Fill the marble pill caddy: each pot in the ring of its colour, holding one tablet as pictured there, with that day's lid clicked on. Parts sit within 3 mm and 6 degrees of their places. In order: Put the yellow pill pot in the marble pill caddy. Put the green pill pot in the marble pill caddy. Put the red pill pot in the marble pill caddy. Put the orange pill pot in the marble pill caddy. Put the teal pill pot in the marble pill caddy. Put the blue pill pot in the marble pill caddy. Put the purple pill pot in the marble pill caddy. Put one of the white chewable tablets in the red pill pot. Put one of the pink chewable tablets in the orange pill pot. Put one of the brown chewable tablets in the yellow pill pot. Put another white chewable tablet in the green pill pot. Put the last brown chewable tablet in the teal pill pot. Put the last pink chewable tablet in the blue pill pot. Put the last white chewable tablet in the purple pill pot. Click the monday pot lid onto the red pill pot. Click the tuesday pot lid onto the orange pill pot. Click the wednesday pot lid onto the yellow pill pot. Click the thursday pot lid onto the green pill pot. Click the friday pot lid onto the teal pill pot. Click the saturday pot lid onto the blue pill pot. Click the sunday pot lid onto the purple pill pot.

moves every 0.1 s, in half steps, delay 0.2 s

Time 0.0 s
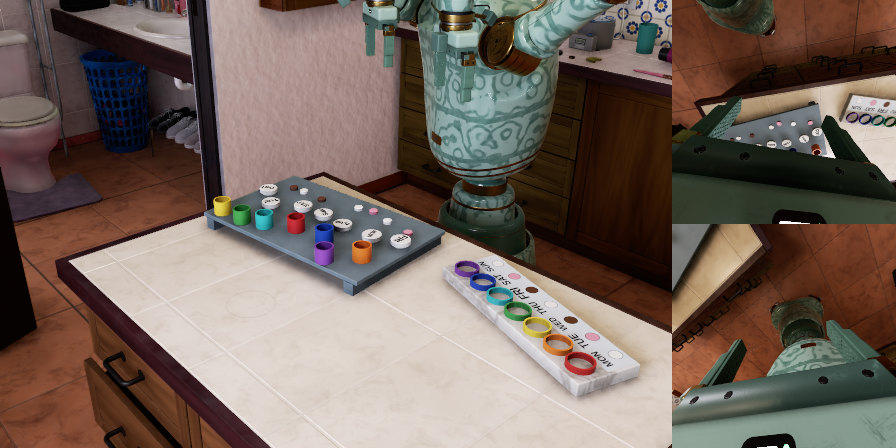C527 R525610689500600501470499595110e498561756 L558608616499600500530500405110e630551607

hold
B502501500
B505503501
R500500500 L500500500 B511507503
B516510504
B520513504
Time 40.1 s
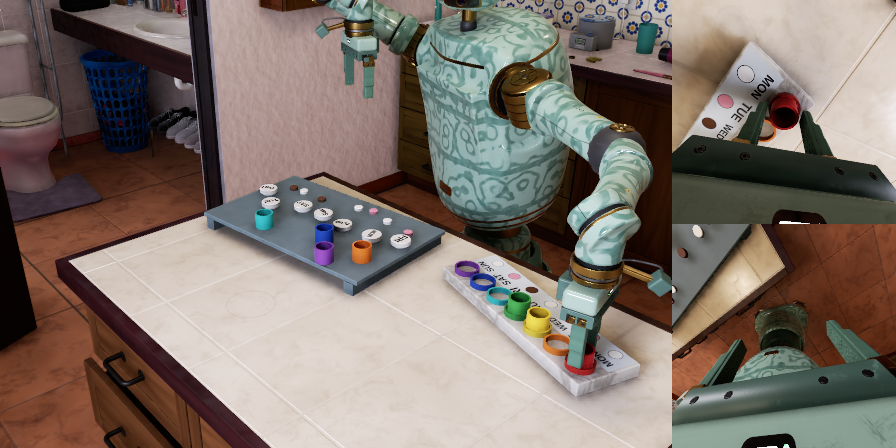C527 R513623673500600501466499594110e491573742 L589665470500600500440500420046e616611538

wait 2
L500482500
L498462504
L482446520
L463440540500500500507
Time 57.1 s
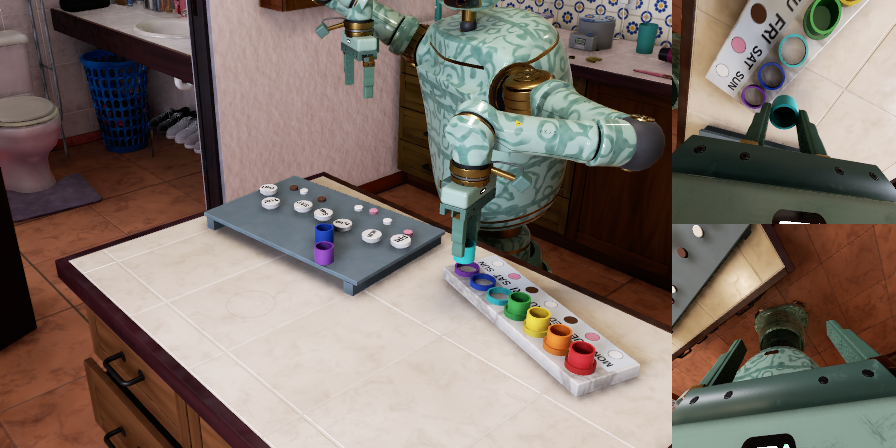C527 R513623673500600501466499594110e491573742 L556652525499600501441500420035e624608540

L543506474
L527504484
L512500493
L504498497
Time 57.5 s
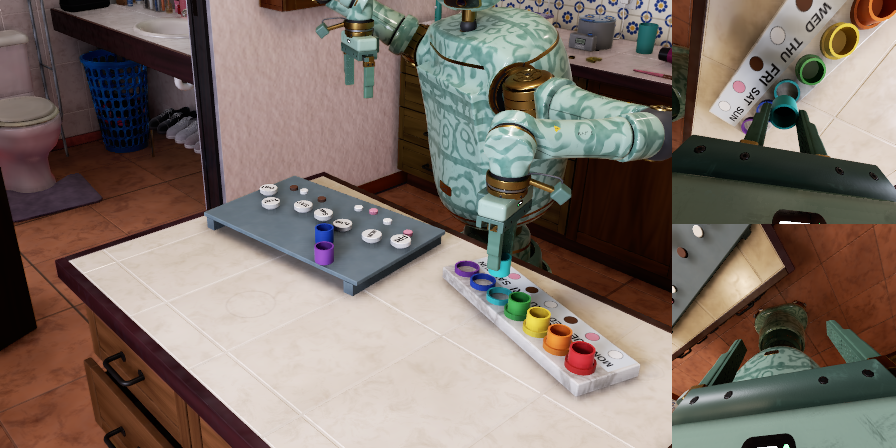C527 R513623673500600501466499594110e491573742 L568653518500600500440500420035e635606545

hold
hold
L498510499
L497522496
L497534496
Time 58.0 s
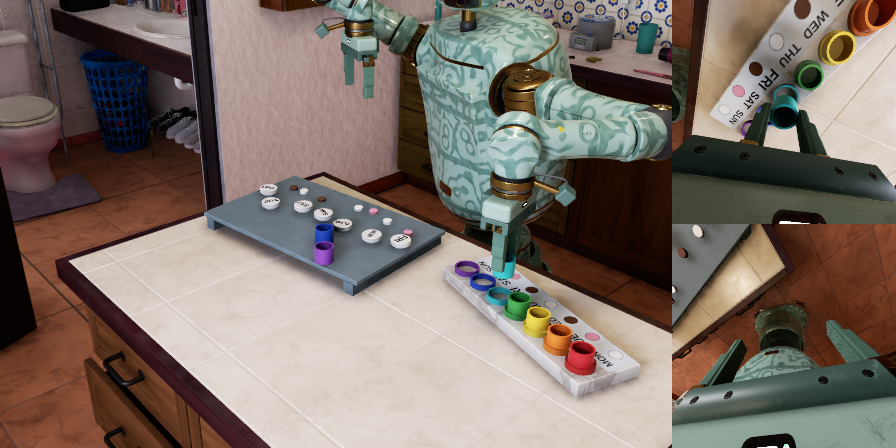C527 R513623673500600501466499594110e491573742 L569653517500600500441500420035e636605545

L499538497
L500534500
L502526501
L502518501
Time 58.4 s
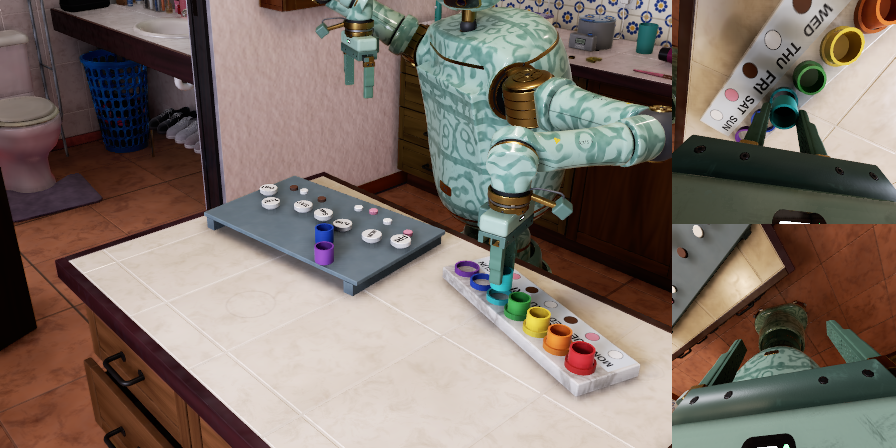C527 R513623673500600501466499594110e491573742 L568660516500600500441500420035e635606545

L502512501
hold
hold
hold
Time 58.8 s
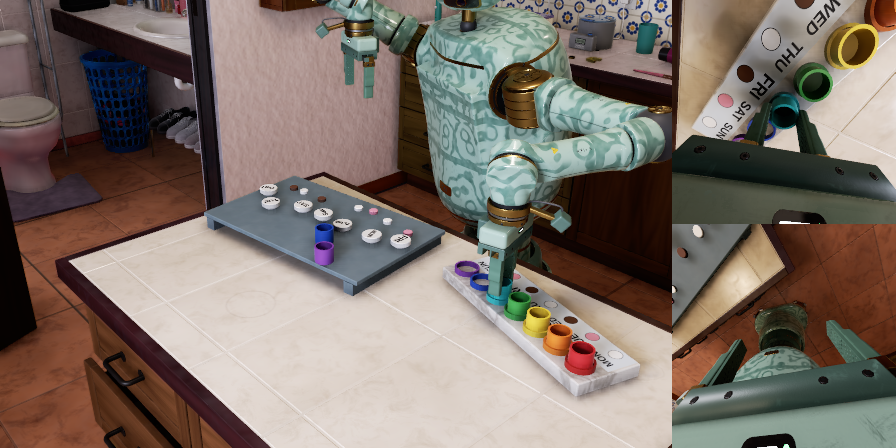C527 R513623673500600501466499594110e491573742 L569664516500600500441500420035e635606545

L500500500500500500510
hold
hold
hold
hold
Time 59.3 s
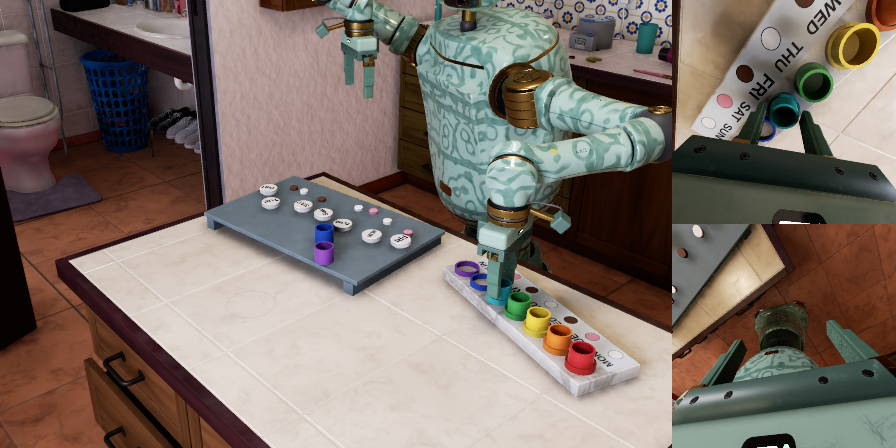C527 R513623673500600501466499594110e491573742 L569665516500600500441500420045e635606545

hold
L500480500
L496462505
L476448517
L451444534500500500507
L428458550
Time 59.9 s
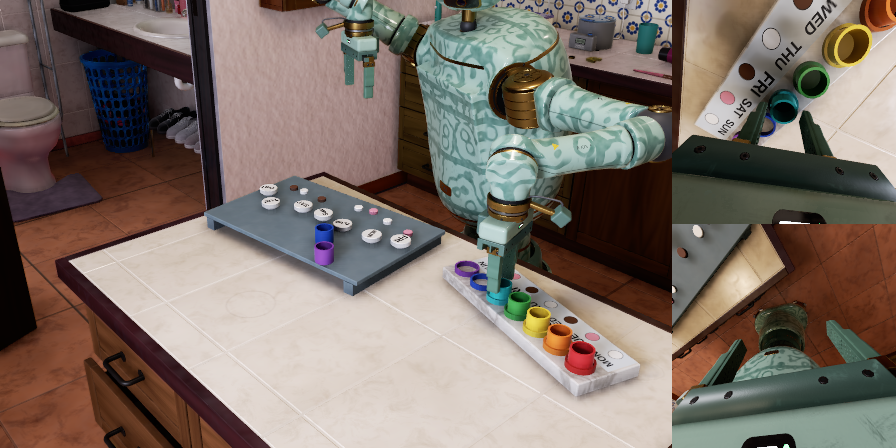C527 R513623673500600501466499594110e491573742 L568661517500600500441500420045e635606545

L413478558
L406490564
L405492565
L405494565e403520481
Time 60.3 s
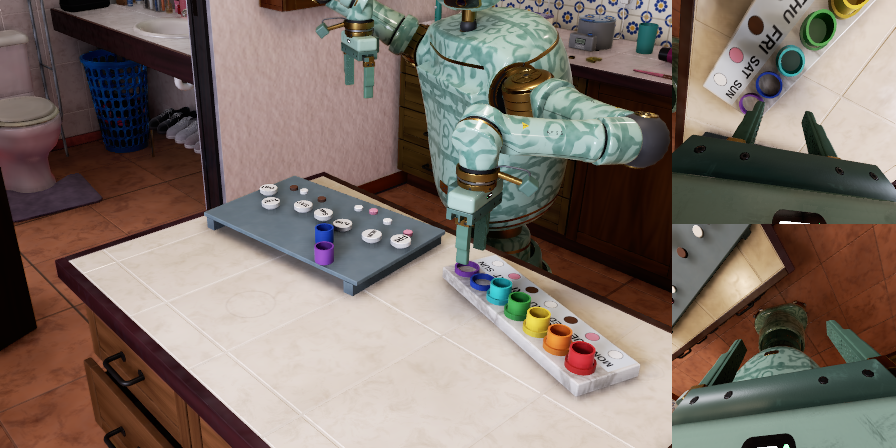C527 R513623673500600501466499594110e491573742 L554652526500600500441500420052e624608540

L406496564
L406498564
L406502564
L406502564
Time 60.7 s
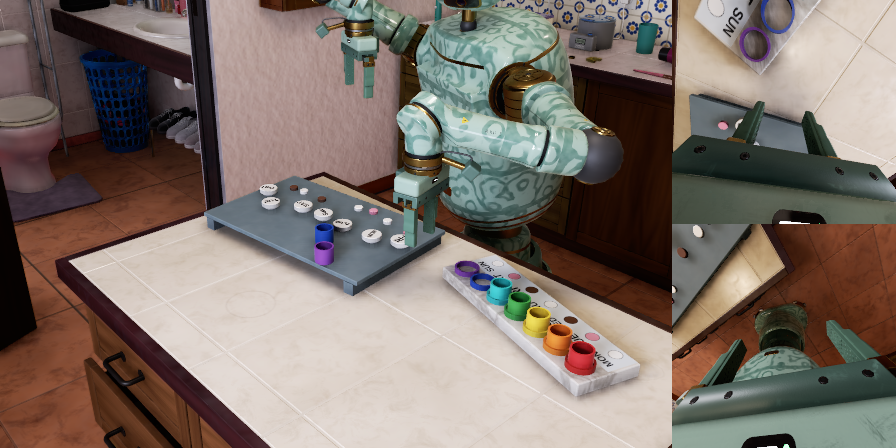C527 R513623673500600501466499594110e491573742 L533651540500600500441500420052e604612536

L406506564
L408506563
L414508559
L426506549
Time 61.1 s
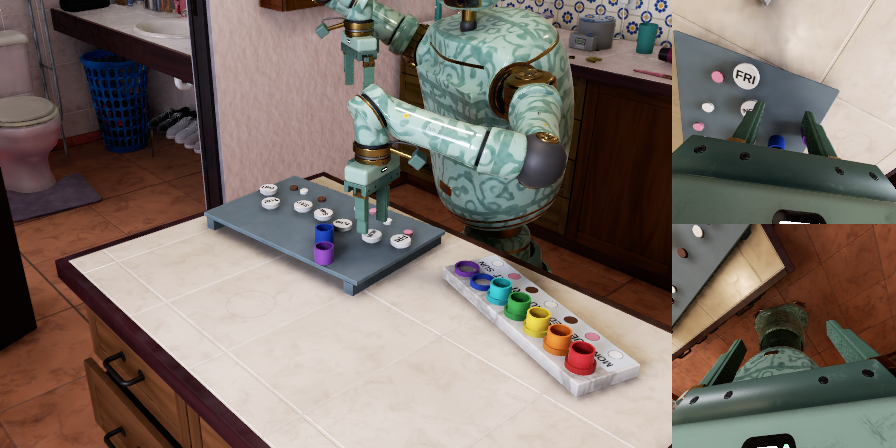C527 R513623673500600501466499594110e491573742 L513652553501600500440500420052e581614538

L442506539
L460504528
L476502517
L489500508
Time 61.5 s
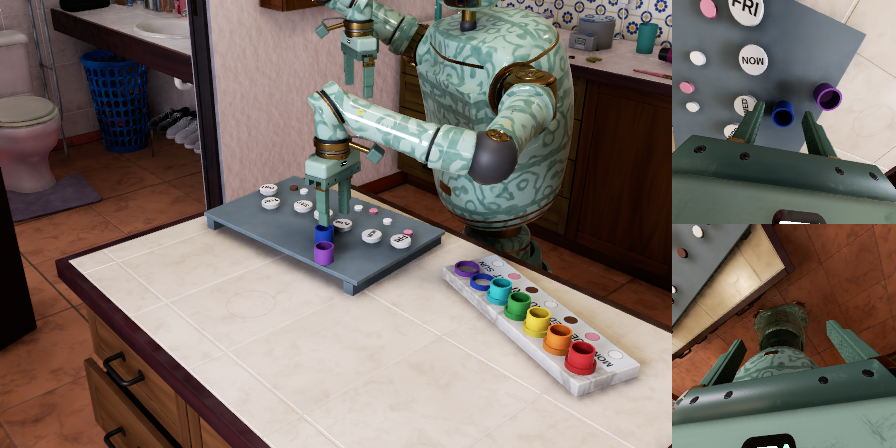C527 R513623673500600501466499594110e491573742 L496653564501600500440500420052e564615544

L497500501
hold
hold
hold
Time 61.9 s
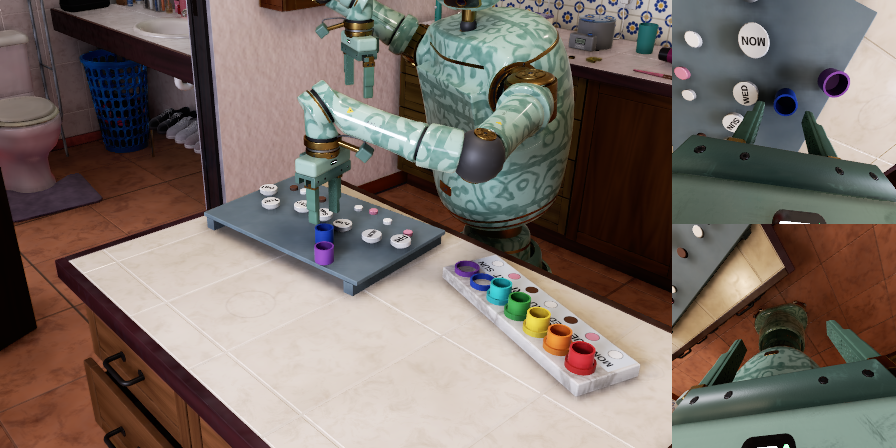C527 R513623673500600501466499594110e491573742 L493654566500600500440500420052e560615546

hold
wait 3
L501510498
L499524497
L498532499
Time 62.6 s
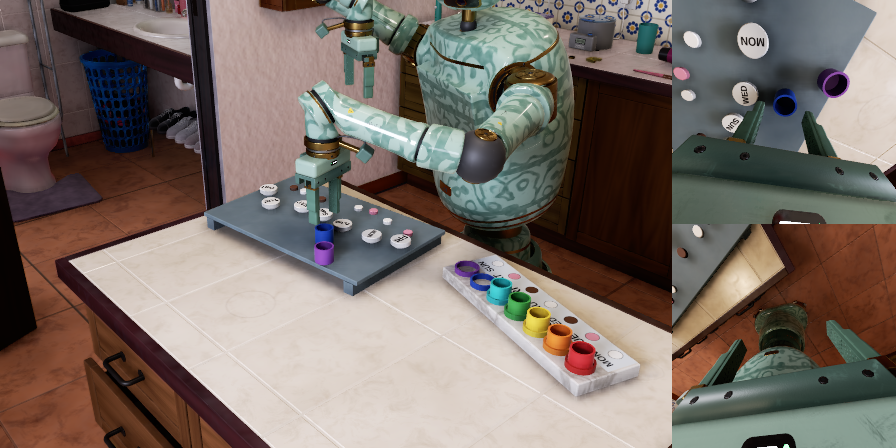C527 R513623673500600501466499594110e491573742 L493654566500600500440500420052e560616546

L500532500
L502526501
L502516501
L500508500
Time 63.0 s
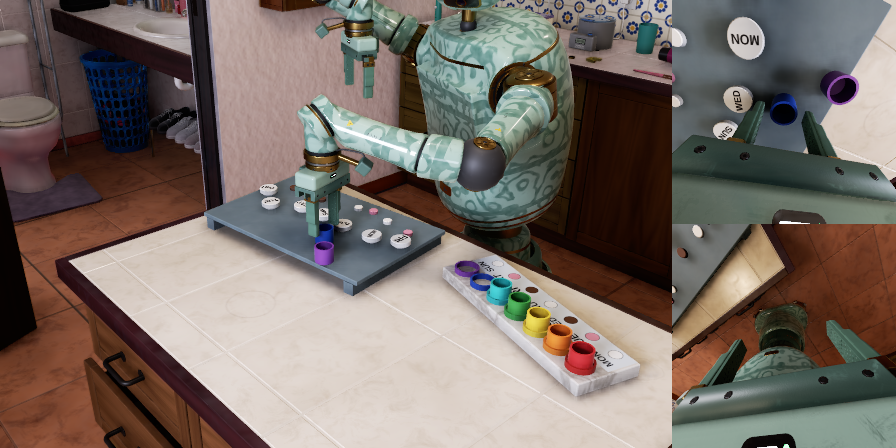C527 R513623673500600501466499594110e491573742 L493661566500600500441500420052e561619546

hold
hold
L502498501502500501481
hold
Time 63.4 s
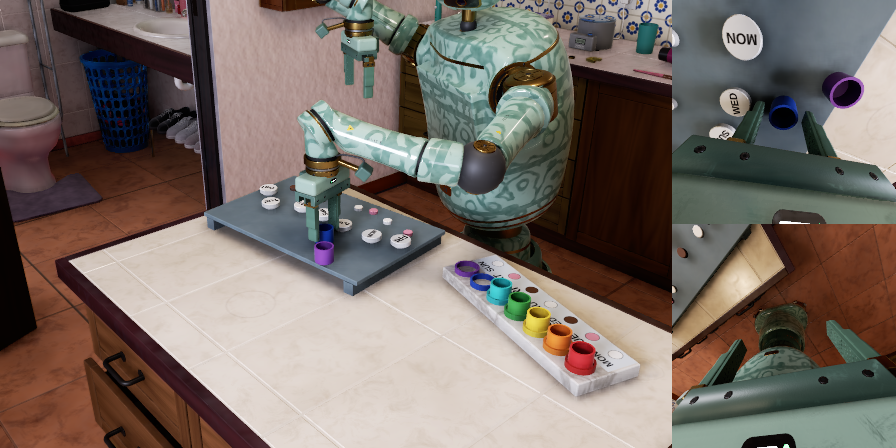C527 R513623673500600501466499594110e491573742 L492663566500600500440500420052e561621546

hold
hold
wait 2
L502484501
L503464499
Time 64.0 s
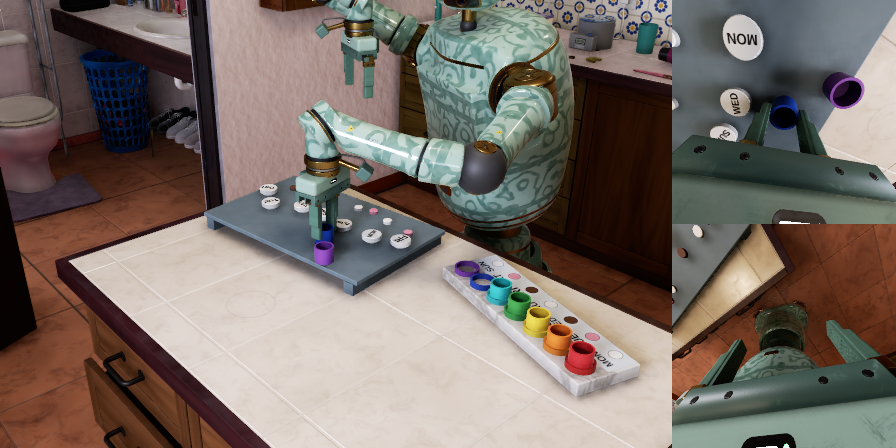C527 R513623673500600501466499594110e491573742 L493663566500600500440500420036e561621546

L514442493
L532432484
L558448470
L582472457
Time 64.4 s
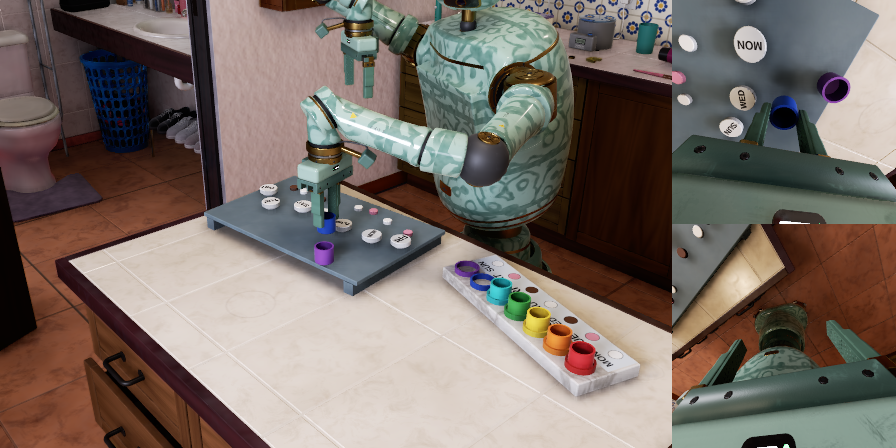C527 R513623673500600501466499594110e491573742 L494654565500600500440500420036e562617545

L596490451
L597496449
L597500449499500497500
L597502449
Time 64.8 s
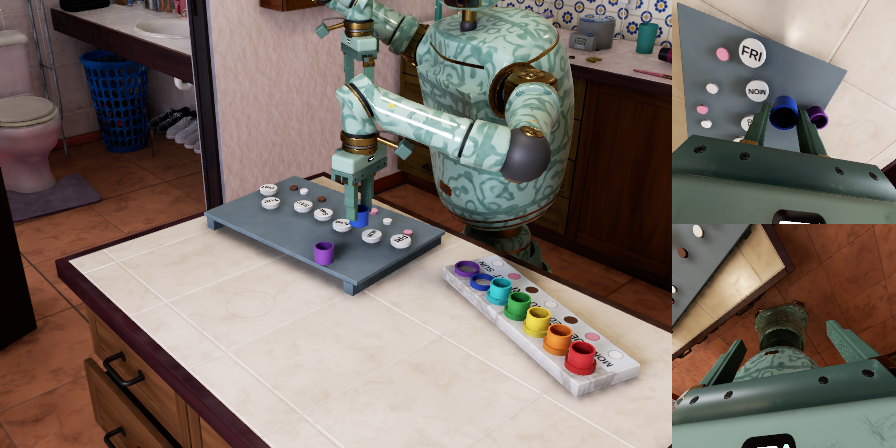C527 R513623673500600501466499594110e491573742 L512648556499600500440500420036e577612539

L597504449
L599506450
L599508450
L596510451
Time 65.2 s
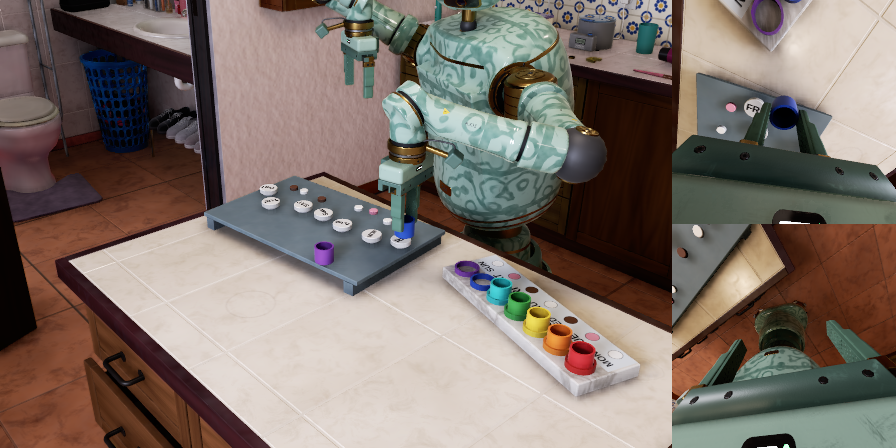C527 R513623673500600501466499594110e491573742 L529649546500600500441500420036e599611536

L589510452
L583510455
L571510463
L558508472
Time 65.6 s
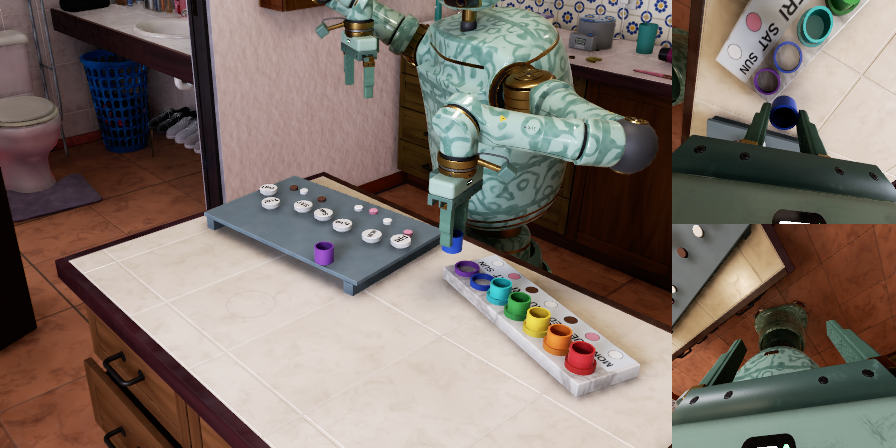C527 R513623673500600501466499594110e491573742 L552651534500600500441500420036e621609539

L538504480
L524502487
L512502494
hold
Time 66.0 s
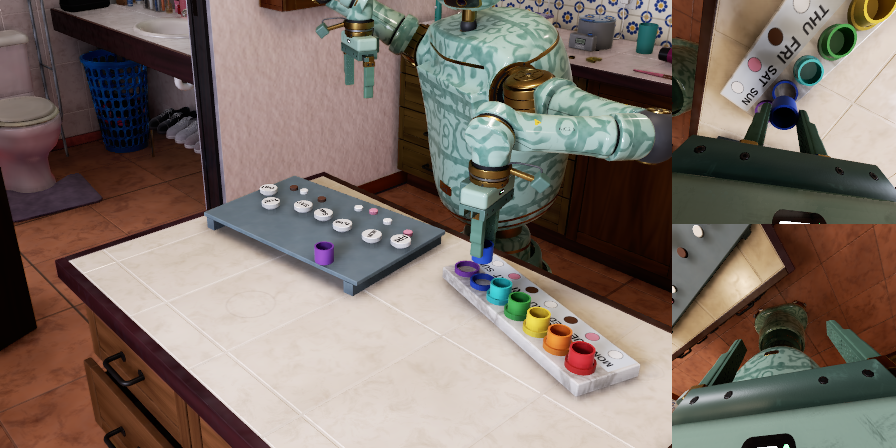C527 R513623673500600501466499594110e491573742 L563653529500600500440500420036e633606544

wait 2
L502498501
L502500501
L500510500
L499522497
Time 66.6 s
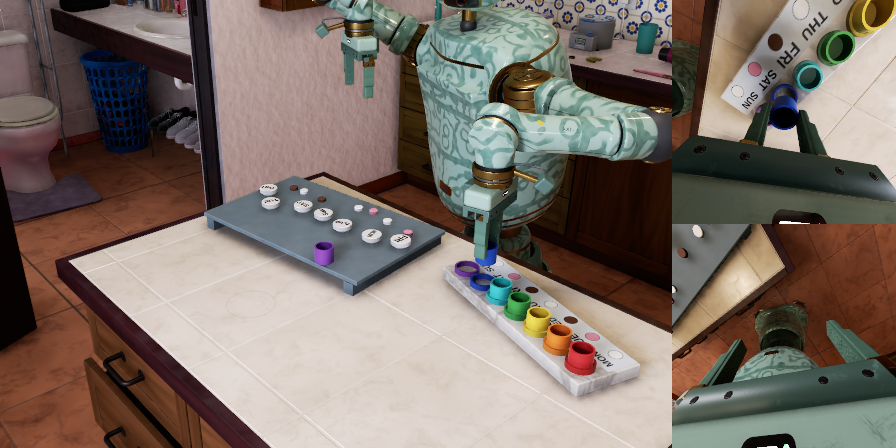C527 R513623673500600501466499594110e491573742 L564653528500600500441500420036e634606544

L499532497
L500536500
L500534500
L502528501
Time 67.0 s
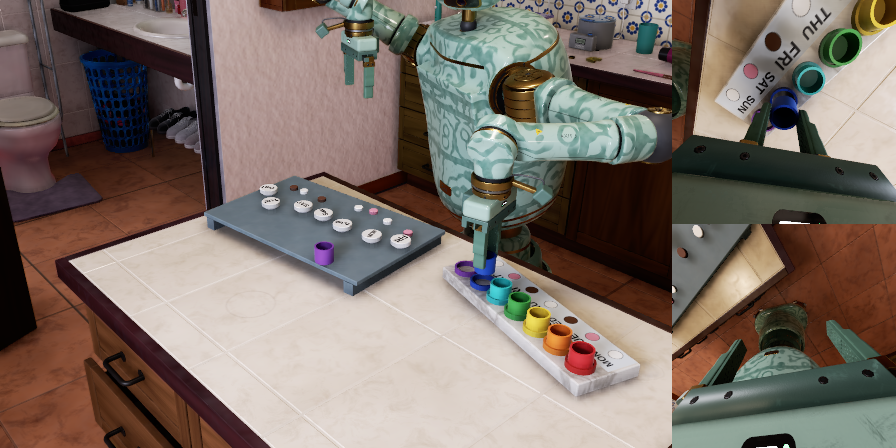C527 R513623673500600501466499594110e491573742 L564659528500600500441500420036e634606544

L502518501
L502510501
L500506500
hold
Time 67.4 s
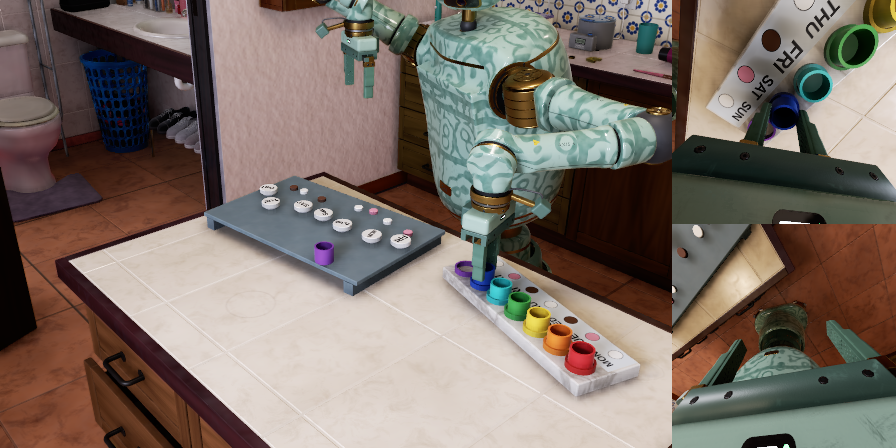C527 R513623673500600501466499594110e491573742 L564664528500600500441500420036e634607544

hold
hold
L501498503500500500510
hold
hold
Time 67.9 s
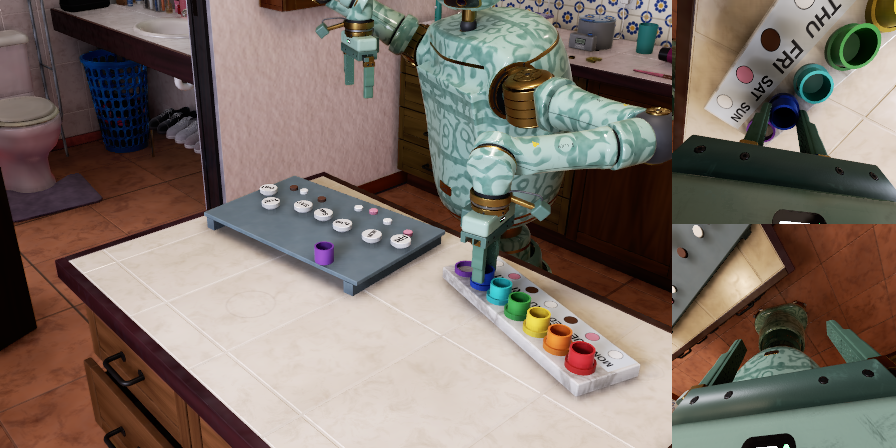C527 R513623673500600501466499594110e491573742 L564665528500600500441500420036e634607544

hold
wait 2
L500482500
L497464501
L477450507
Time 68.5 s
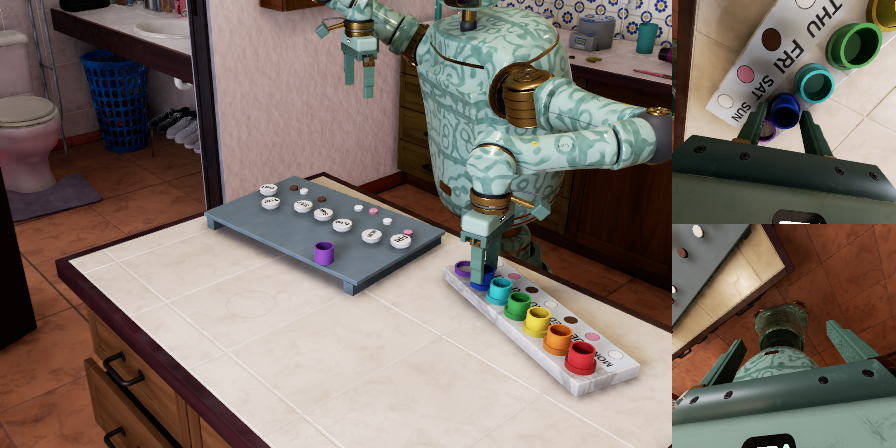C527 R513623673500600501466499594110e491573742 L564664528500600500441500420046e634607544

L449446514500502500507
L422458520
L404478525500500500500
L395490530
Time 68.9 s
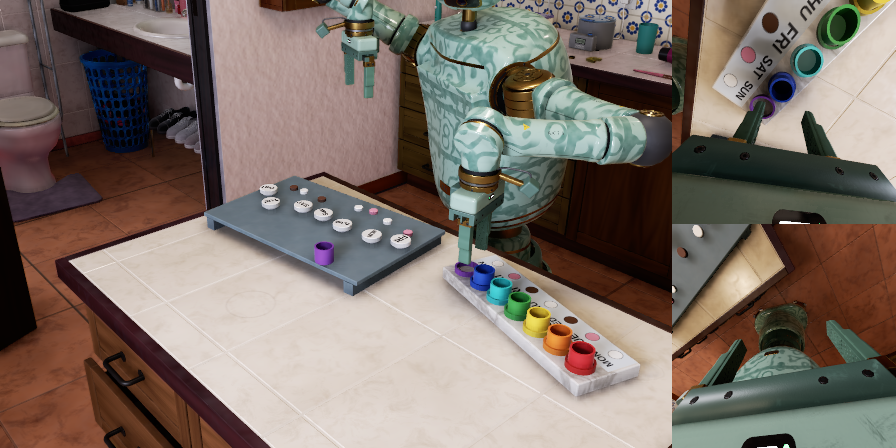C527 R513623673500600501466499594110e491573742 L556654530500600500440500420053e629607542

L392494531
L395494530e392514489
L395498530
L396500528
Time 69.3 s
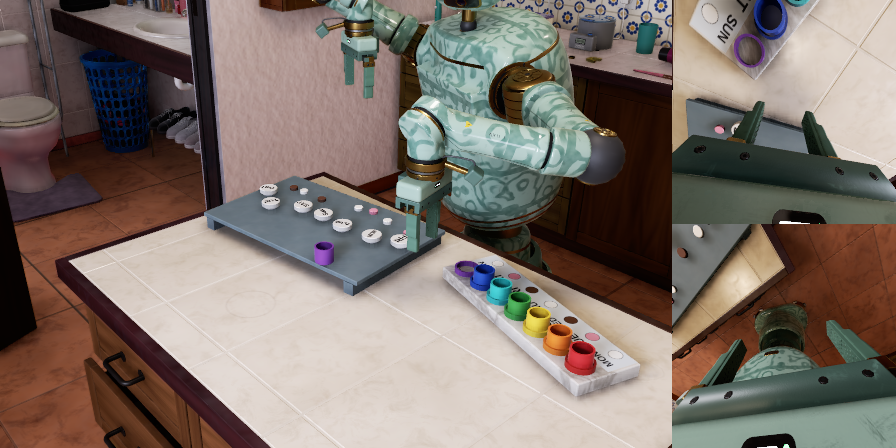C527 R513623673500600501466499594110e491573742 L537652535501600500440501420053e607612536

L395504530
L399506527
L407506524
L421506522
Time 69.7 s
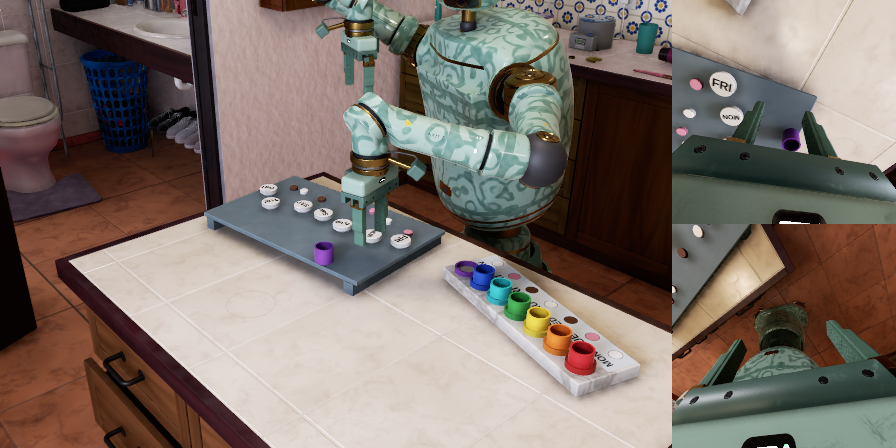C527 R513623673500600501466499594110e491573742 L511652542501600500440501420053e584614537

L439506517
L457504511
L475502506
L488500503
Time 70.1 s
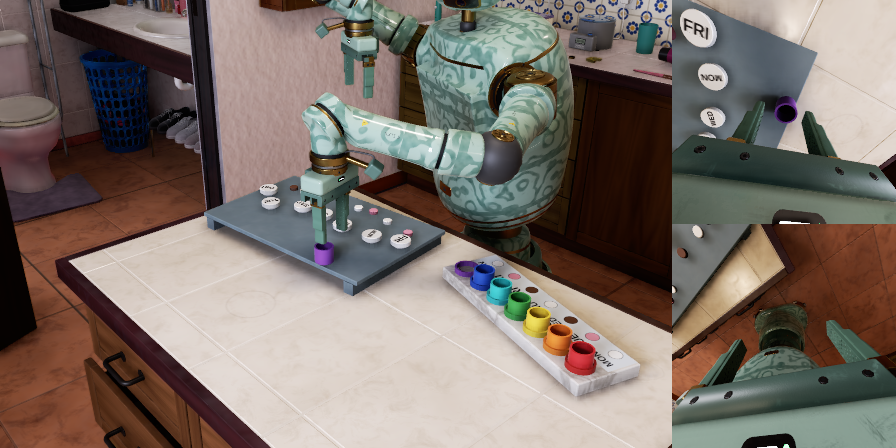C527 R513623673500600501466499594110e491573742 L495654546501600500440501420053e567615542

hold
hold
hold
L502510501
L502524501
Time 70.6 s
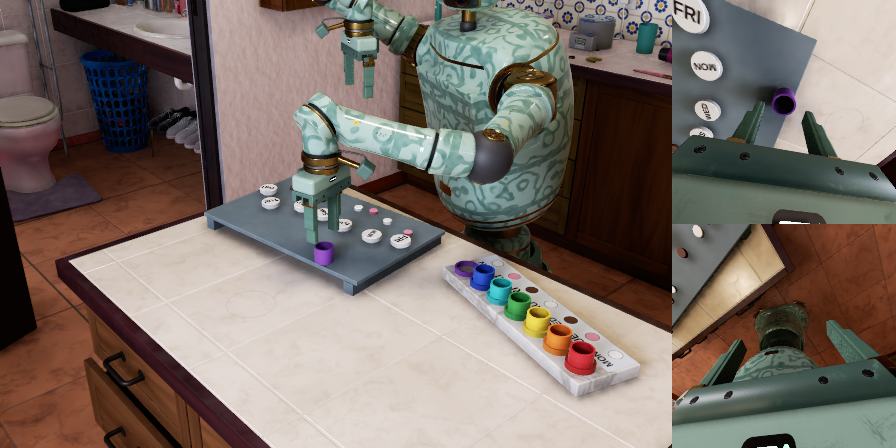C527 R513623673500600501466499594110e491573742 L493654547500600500440500420053e563615544

L502532501
L502532501
L502526501
L502516501
